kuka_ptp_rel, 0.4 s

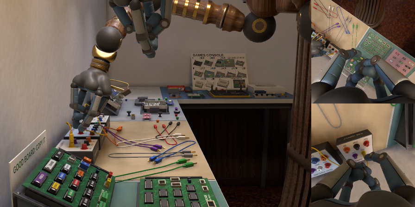R joints 17 107 -113 98 84 -51 55, 749 77 117, 33 19 -92, 80 46 38, 0, tips 0 20 148, 20 0 179, 0 -24 108, -20 0 179. L joints 73 102 -74 105 128 -102 26, 540 366 363, -22 -30 -93, -96 26 14, 0, tips 0 -20 149, 20 0 179, 0 24 109, -20 0 179. Torso joints 300. Base. Camera 581 1174 383, -6 -98 -18, -100 6 0

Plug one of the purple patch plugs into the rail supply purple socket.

R: PTP_REL {A1 -0.63, A2 2.56, A3 1.89, A4 -1.42, A5 14.08, A6 -10.91, A7 -0.75}
L: PTP_REL {A1 -0.09, A2 0.01, A3 -0.03, A4 -0.17, A5 0.00, A6 -0.06, A7 -0.06}
L: SET_thumb({thumb_x 0.0, thumb_y 0.6, thumb_z 2.1})
